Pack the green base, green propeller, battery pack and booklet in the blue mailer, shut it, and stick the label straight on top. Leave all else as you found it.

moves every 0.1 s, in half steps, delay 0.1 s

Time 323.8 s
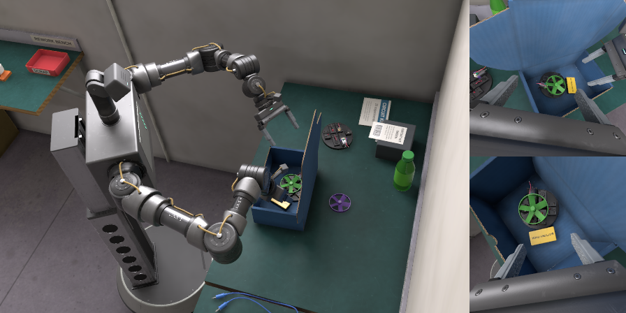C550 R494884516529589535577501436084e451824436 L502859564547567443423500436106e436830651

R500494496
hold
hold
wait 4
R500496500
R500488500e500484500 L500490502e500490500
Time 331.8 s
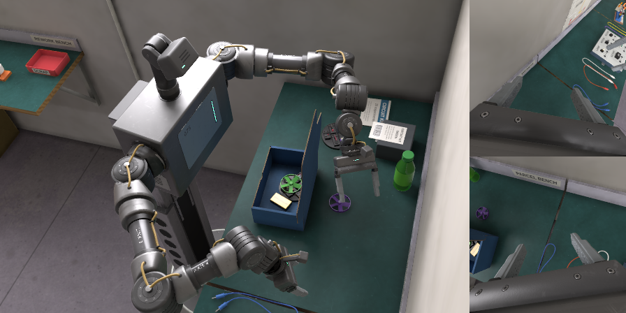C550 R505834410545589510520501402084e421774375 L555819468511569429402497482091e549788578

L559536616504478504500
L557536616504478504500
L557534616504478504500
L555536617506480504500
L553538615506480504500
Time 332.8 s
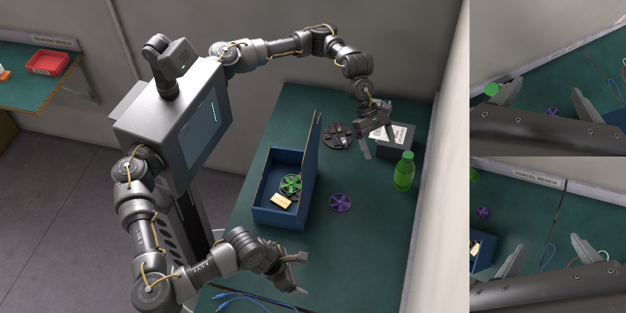C550 R505834410545589510520501402084e421774375 L581837523529575440414493449091e538794623

L541542619504480502500
L541542619504478502500
L541542619504478502500
L543542621506478502500
L543542621506480504500
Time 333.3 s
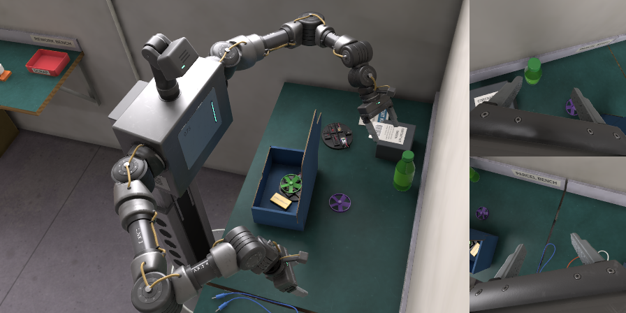C550 R505834410545589510520501402084e421774375 L591847552537578449424494435091e529794638

L543542621504478504500
L543542621504478502500
L541542621504478502500
L541542621506480502500
L541544621506478502500
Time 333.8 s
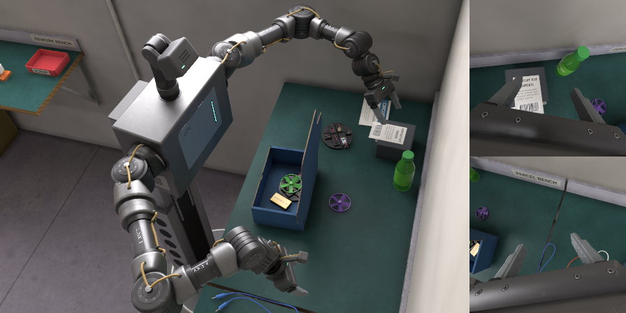C550 R505834410545589510520501402084e421774375 L602857580543580459437494423091e522792646

L539548615506478502500
L538554608504478502500
L536564598504480502500
L533574588504478500500
L530584574506478500500
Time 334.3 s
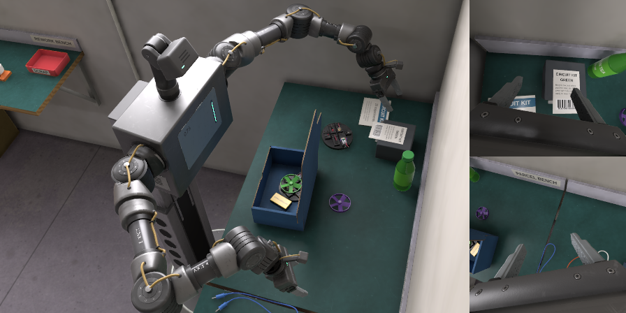C550 R505834410545589510520501402084e421774375 L611870607547583469451496413091e521796645

L526594566506478500500
L525604552506480500500
L521608543506480500500
L516594529504484498500
L511568519504488498500
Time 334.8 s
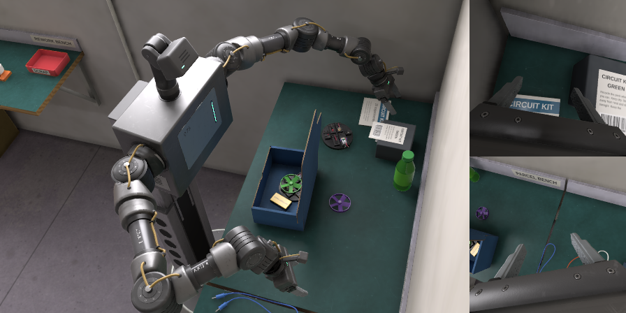C550 R505834410545589510520501402084e421774375 L617893621551584481466499406091e526809635

L506536508
hold
hold
hold
hold
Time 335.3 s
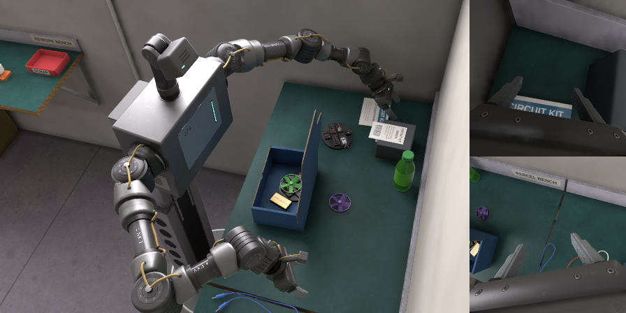C550 R505834410545589510520501402084e421774375 L618900622552584484470501405091e526812632

hold
L498510500
L498522502
L496538504498498500500
L496546506
L494544508
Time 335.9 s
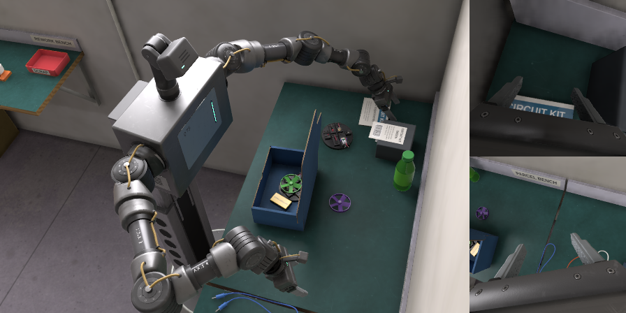C550 R505834410545589510520501402084e421774375 L617904623552584484471500404091e527816628

L492534508
L488520507
L484508505
L471502508
L457502513
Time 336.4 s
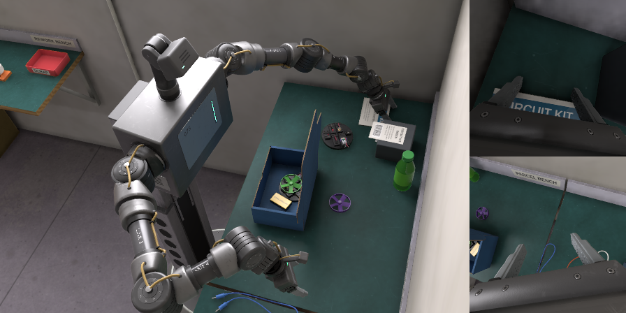C550 R505834410545589510520501402084e421774375 L615910624553584484471500404091e525818629

L441502519
L429502522
L420502523
L420502523500500502500e458462564
L421502521
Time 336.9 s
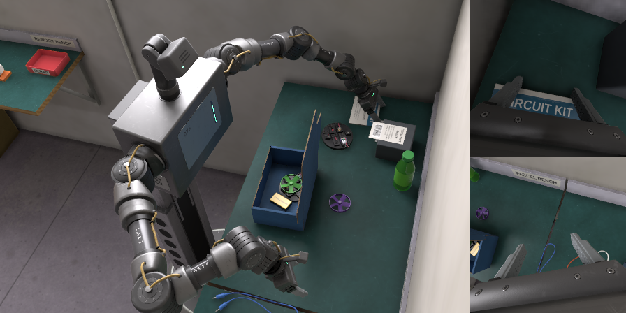C550 R505834410545589510520501402084e421774375 L601910628553583484471500404091e514812646

L421502521
L421502521
L422502523
L422502523
L422502523
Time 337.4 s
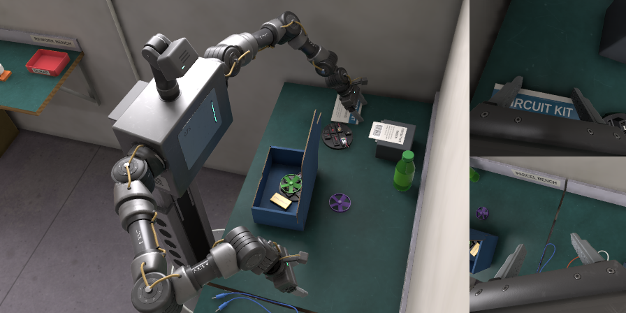C550 R505834410545589510520501402084e421774375 L583910633552584484471500404091e506803656

L421502521
L423502521
L423502521
L423502521
L422502523
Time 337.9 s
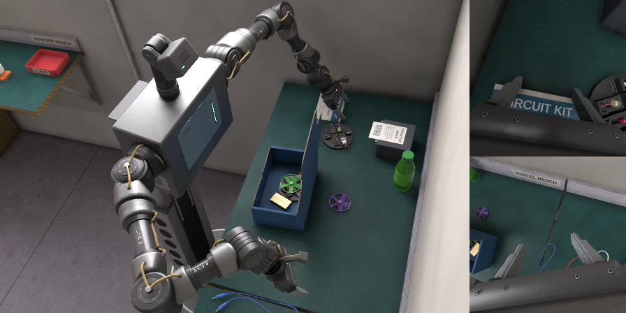C550 R505834410545589510520501402084e421774375 L565910639552584484471500404091e502795661

L425502522
L422502523
L425502522
L423502521
L425502522
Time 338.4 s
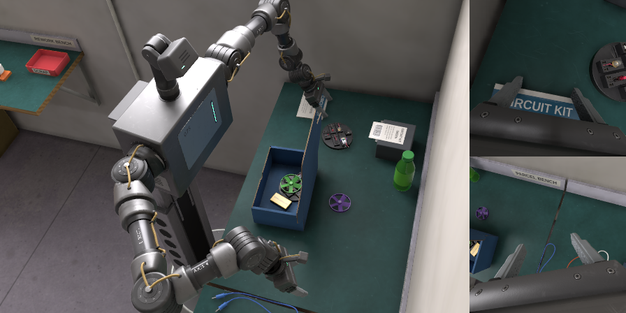C550 R505834410545589510520501402084e421774375 L547910644552584484471500404091e499790664

L425502522
L425502522
L425502522
L425502522
L425502522
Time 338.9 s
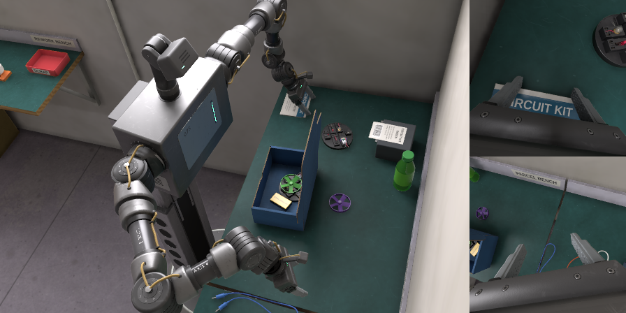C550 R505834410545589510520501402084e421774375 L529910649552584484471500404091e497790665

L429502522
L441502517
L459502512
L480502507
L492502504
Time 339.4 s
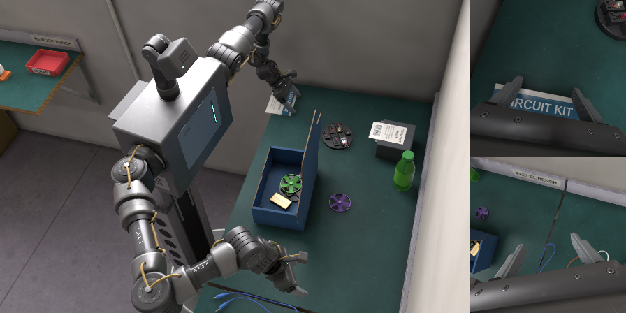C550 R505834410545589510520501402084e421774375 L515910653552584484471500404091e494792666

hold
hold
R502504500500500498500 L504490498
R504510500500500494500 L510474495
R504510500502500494500 L527456486500496498500
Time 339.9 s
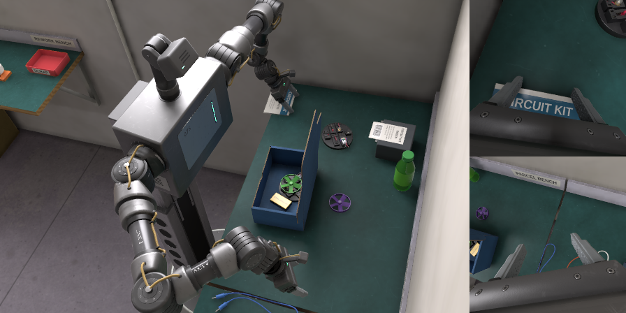C550 R505834410545589510520501402084e421775375 L515910653552584484471500404091e494792666

R504508500 L542448470498492494500
R502504500502500498500 L561452450499488490500
L574464434499482486500
L585472425499480484500
R500500500 L585476423499478484500
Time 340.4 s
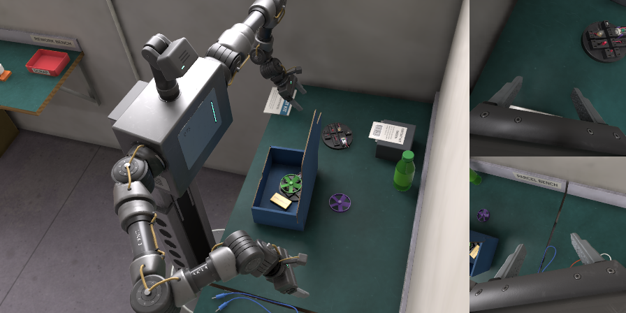C550 R506836410548587511520501402084e419777375 L527899643559580489480501402091e498784665

L587478419499478484500
L587480417499478484500
L587482419501478486500
L587484419501478486500
L583486419501478486500
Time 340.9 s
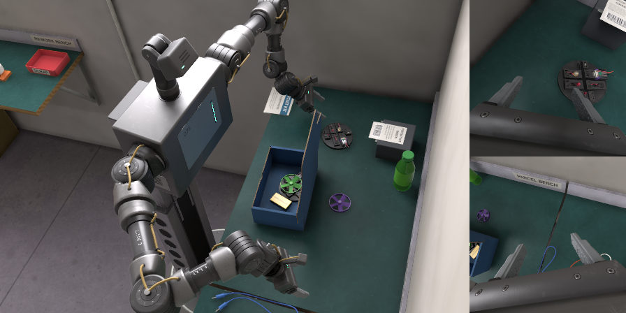C550 R505836410548587511520501402084e419777375 L548894624570572500498502400091e499794663

L579488423501480488500
L562492440502486492500e518560471
L543494458502490494500
L521496477
hold
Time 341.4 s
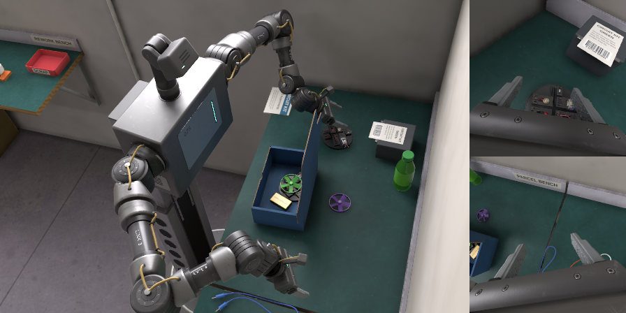C550 R506836410548587511520501402084e419777375 L563892609574566511512503401091e502807657

hold
hold
hold
B497500501
B489500503
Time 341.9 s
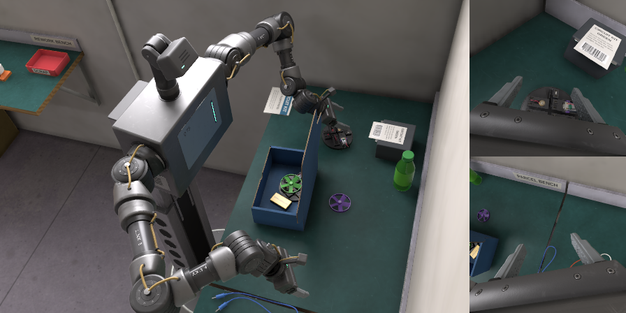C550 R506836410548587511520501402084e419777375 L563892609574566511512503401091e502807658

B478500507
B466500510
B455499513
B446499516
B439499517
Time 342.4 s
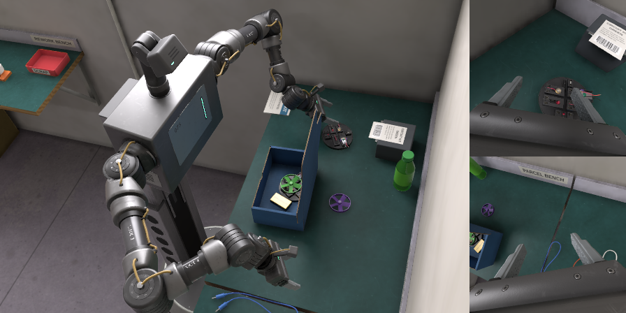C550 R496836421547587513523501403084e409777384 L547892621574566514515503401091e480807670

B434499517
B432499519
R500500500 L498500500 B431499521
B434499520
B440499518
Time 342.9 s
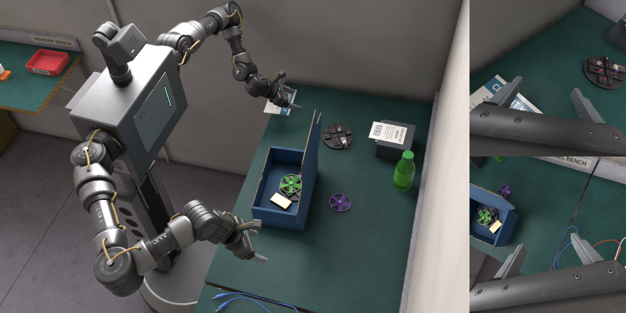C550 R472836442547587516530501405084e388777399 L509892646573566518522503402091e439807689

R504502496 L504502498 B445499516
B453499513
B465500510
B475500506
B488500503
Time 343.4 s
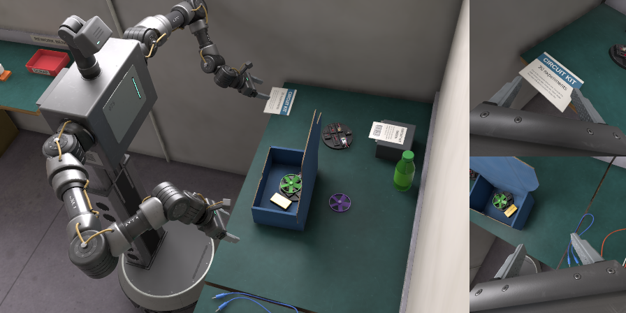C550 R453835456546587518534501406084e373777408 L481892662572566522526503404091e413807701

hold
hold
hold
hold
hold
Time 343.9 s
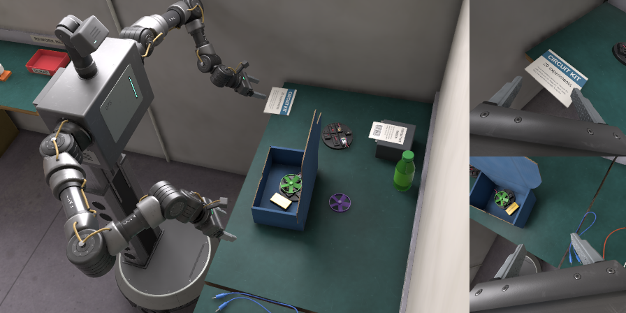C550 R454836457546587518535501406084e373777409 L480892662572566522527503404091e412807701

hold
hold
hold
hold
hold
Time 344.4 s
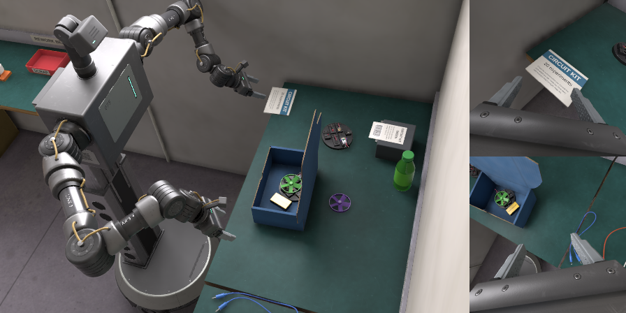C550 R453836457546587518535501406084e373777409 L479892663572566522527503404091e411807701

hold
L498504500494498498465
L500510500486496495500
L500518498474494492500
L500520498467492488500
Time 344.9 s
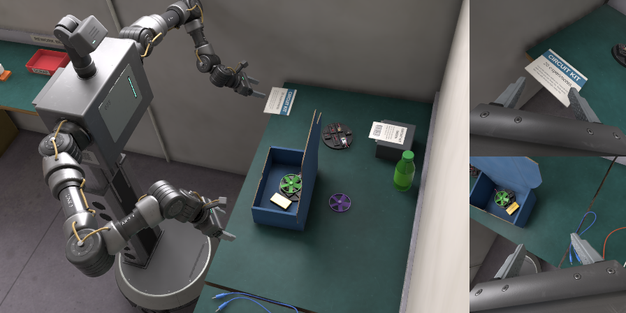C550 R453836457546587518535501406084e373777409 L479893663573566520529497404066e411807701

L500522498461492488500
L498522498461492486500
L498520500461492488500
L496520502461492488500
L496516504461492488500
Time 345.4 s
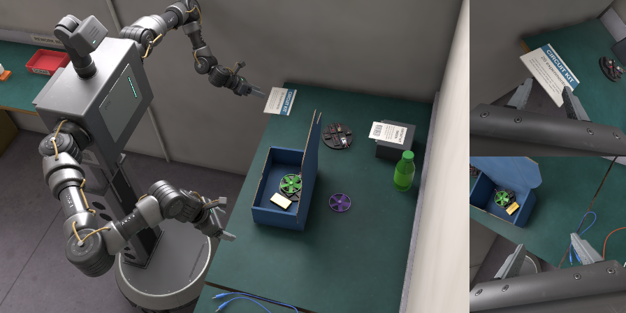C550 R453836457546587518535501406084e373777409 L479898662578562505533465412056e408809701

L494516504463492488500
L492514504463492488500
L492512506461492488500
L490510507461492488500
L492508508461492488500
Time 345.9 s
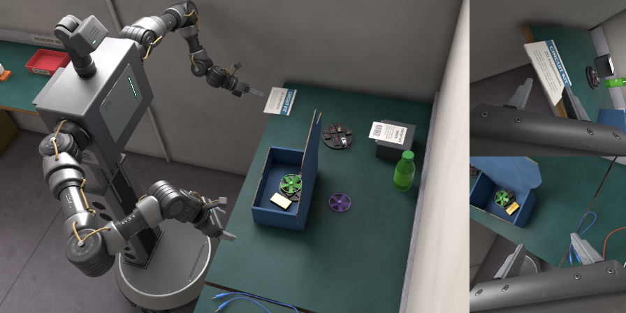C550 R453836457546587518535501406084e373777409 L478902663584553491533436430056e404813701

L490510507461492488500
L492508508461492488500
L492510508461494488500
L492508508461494488500
L494510508461494488500
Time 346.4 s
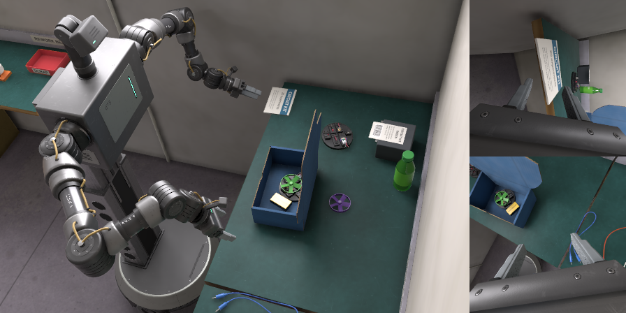C550 R453836457546587518535501406084e373777409 L475904665590540481529415457056e399821699

L494510508461492488500
L493510510461494490500
L494510508463494490500
L496508508470496492500
L496506504480496495500
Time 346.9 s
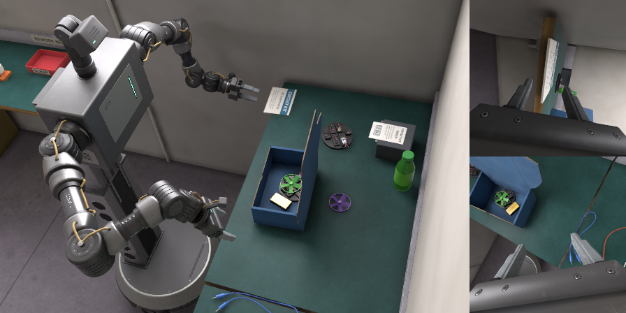C550 R453836457546587518535501406084e373777409 L474906667594525475522403488056e393832694

L498502502490498497500
hold
hold
hold
L514502499
L528504496
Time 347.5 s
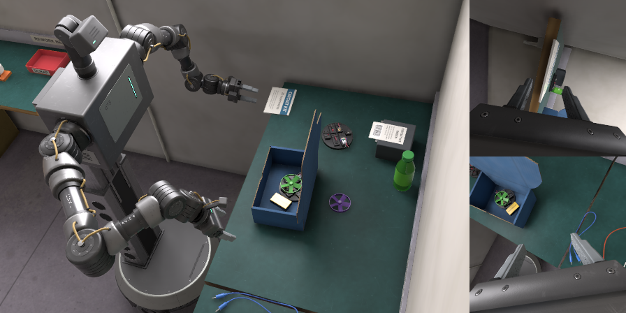C550 R453836457546587518535501406084e373777409 L474907667594522475521402494056e392833693

L547506493
L557510489
L559508487
L553508487
L545506491
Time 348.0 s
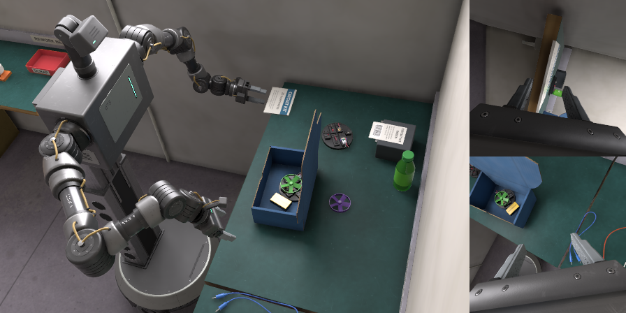C550 R453836457546587518535501406084e373777409 L485909665594521475521402494056e397837688

L537506490
L528502494
L518502495
hold
hold
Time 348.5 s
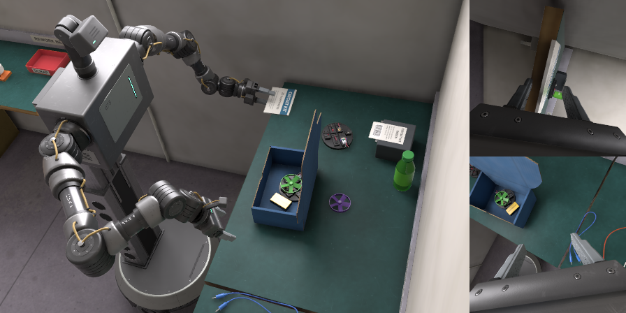C550 R453836457546587518535501406084e373777409 L493910663594522475521402494056e400839686

hold
L500500500500500500460
L500500500500500500460
L500500500500500500460
L500500500500500500460
L500498500500500500470
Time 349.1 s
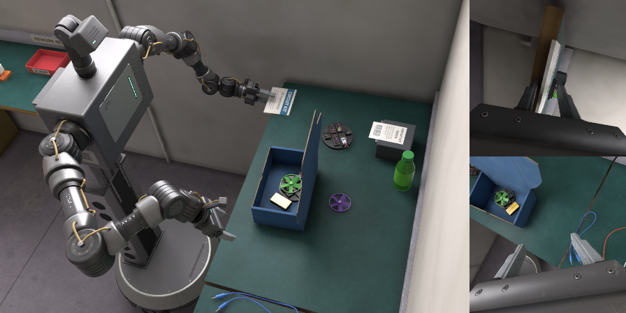C550 R453836457546587518535501406084e373777409 L493910663594522475521402494029e400839686

Le506498500
hold
L500500500
hold
hold
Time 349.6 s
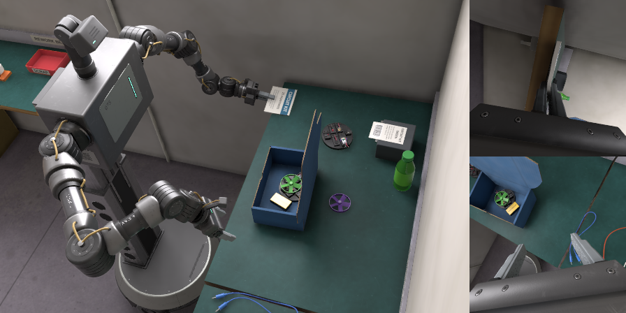C550 R453836457546587518535501406084e373777409 L493910663594522475521402494005e401839686

hold
hold
L496484500
L492464502
L488440503
L486424499
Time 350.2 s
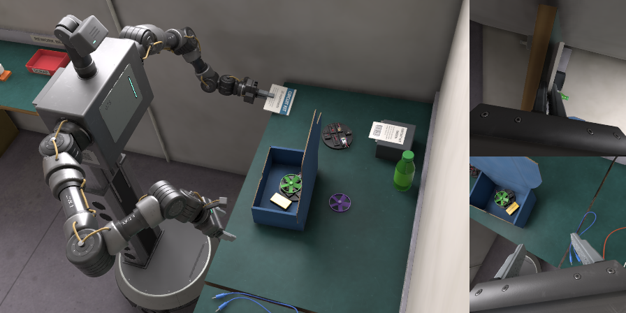C550 R453836457546587518535501406084e373777409 L491904664594522475521402494005e401833690

L487422483
L492432461
L498446432500502502500
L506458406500502504500
L509466384502502506500e525504489
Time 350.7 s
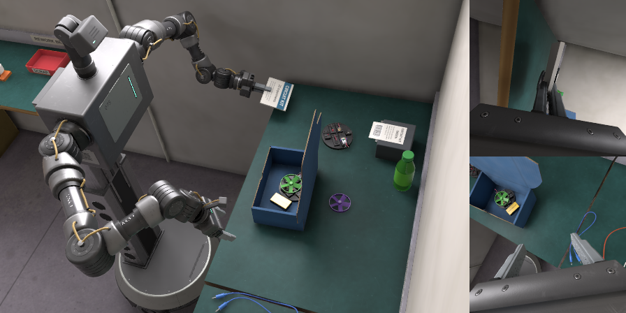C550 R453836457546587518535501406084e373777409 L490889653594523475523403494005e403822697

L509468376502502506500
L507466374502504506500
L507464374502504508500
L509458374501504510500
L507456378503504510500
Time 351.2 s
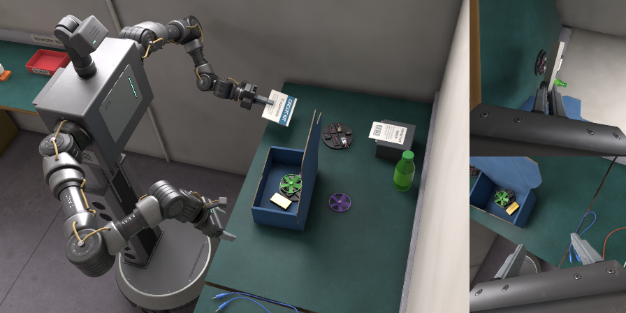C550 R453836457546587518535501406084e373777409 L492881623592530474529405492005e409828691

L507456378503506510500
L507456378503506510500e539540446
L507458376503506510500e544544434
L507462376503504512500
L505472376503504512500
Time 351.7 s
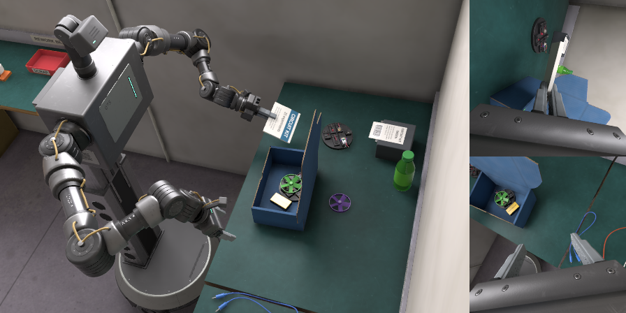C550 R453836457546587518535501406084e373777409 L494871594588539471537408488005e417838677

L505478376503506512500
L505486374505506514500
L507494374505506514500
L507504374505506514500e545530384
L505516378505506514500
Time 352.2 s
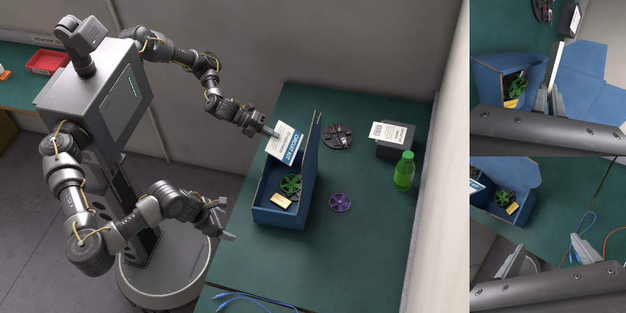C550 R453836457546587518535501406084e373777409 L495868564581549469546413482005e427849652

L504530394505504512500
L503546412503504510500
L504564436502502506500
L505572456
L504574470
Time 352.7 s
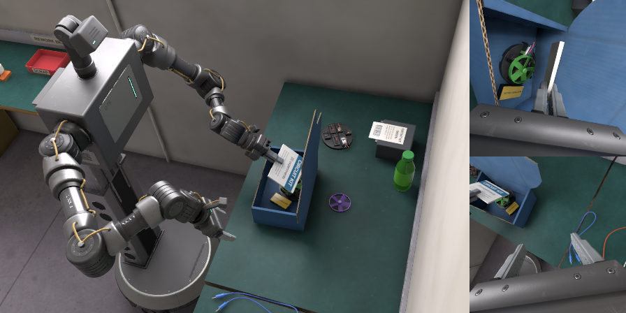C550 R453836457546587518535501406084e373777409 L497878545577556469552417479005e430853635

L503564480
L503546488
L500528492500500502518
L500512498
L500504500500500500500
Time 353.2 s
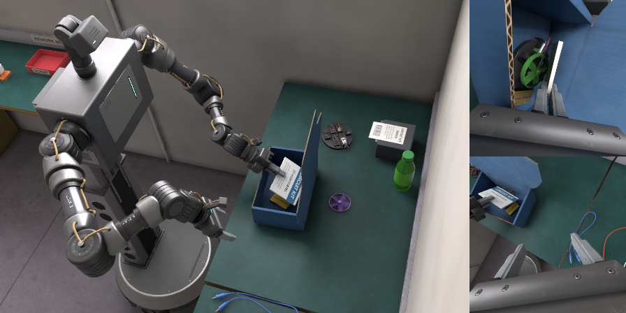C550 R453836457546587518535501406084e373777409 L497890541577556469552417479009e427856629

L500500502
hold
hold
hold
hold
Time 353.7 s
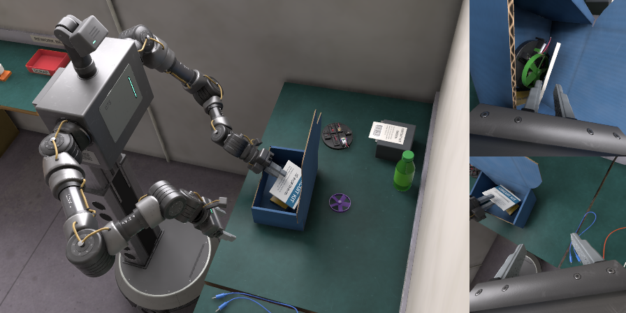C550 R453836457546587518535501406084e373777409 L497890541577556469552417479023e427856629

R516504505500496498460 L492492504
R535508512502494498460 L484484507
R563514520502488496462 L473472512
R583518527502484496500 L471460516500502500500
R598526532502478494500 L475448521502504498500
R604528534504476492500 L487442523502508494519
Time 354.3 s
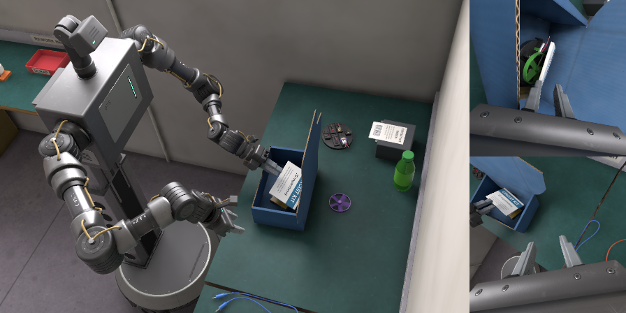C550 R465839461546586523543502410042e384780415 L492884544577556468552417478023e428855633

R608532536505472490500 L502446530503514488500
R612532537505470488500 L516456537503520484500
R616532539505466488500 L527470546505526480500
R612530539505466488500 L535482552505530476500
R590524531505472490500 L541492559506534474500
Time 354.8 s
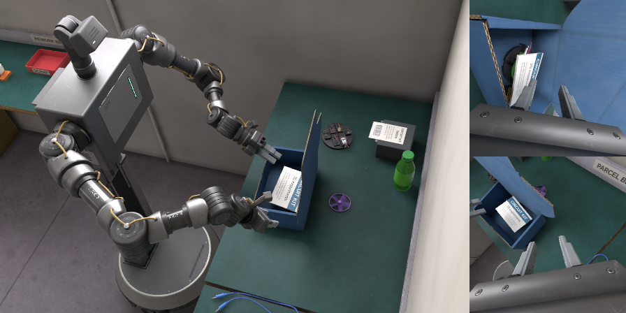C550 R491846469545581538564501423042e403784431 L495873552577548459538413469042e430849650

R561516520502480492500 L543496559506536474500
R530506508 L541496557508536474500
L539492552510536475500
R498498498500500498500 L539492550511534477500
L541492551513534477500
